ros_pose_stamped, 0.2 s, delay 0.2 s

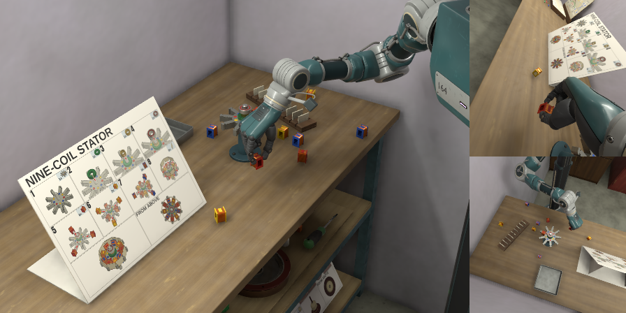R 413 -299 902, 0 -2 -100, 96 28 0, 10, tips 15 29 124, 16 62 125, 7 45 63, -10 42 56, -22 41 51. Base. Camera 895 1049 1858, -25 -80 -55, -95 30 -1
pose: {position: {x: 0.4134, y: -0.2993, z: 0.9020}, orientation: {x: 0.598, y: 0.801, z: -0.008, w: 0.008}}
gripper: {position: 0.0098}
thumb: {thumb_x: 0.0149, thumb_y: 0.0286, thumb_z: 0.1239}
index: {index_x: 0.0159, index_y: 0.0620, index_z: 0.1252}
middle: {middle_x: 0.0066, middle_y: 0.0449, middle_z: 0.0626}
ring: {ring_x: -0.0097, ring_y: 0.0423, ring_z: 0.0564}
little: {little_x: -0.0219, little_y: 0.0411, little_z: 0.0510}
base: {forward: 0.0000, left: 0.0000, turn_left: 0.000}

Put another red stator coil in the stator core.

pose: {position: {x: 0.3992, y: -0.3557, z: 0.9234}, orientation: {x: 0.705, y: 0.709, z: -0.014, w: 0.008}}
gripper: {position: 0.0000}
thumb: {thumb_x: 0.0160, thumb_y: 0.0419, thumb_z: 0.1203}
index: {index_x: 0.0176, index_y: 0.0499, index_z: 0.1214}
middle: {middle_x: 0.0066, middle_y: 0.0449, middle_z: 0.0624}
ring: {ring_x: -0.0098, ring_y: 0.0424, ring_z: 0.0563}
little: {little_x: -0.0216, little_y: 0.0412, little_z: 0.0509}
